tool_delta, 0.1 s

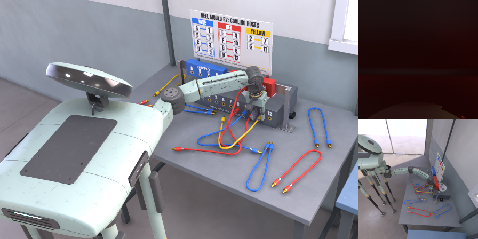R 250 1138 1491, 11 98 16, 81 0 -58, 30. Base. Camera 1210, -7 60 80, 99 11 0

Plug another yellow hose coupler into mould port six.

R502499460500500499500 B500500500
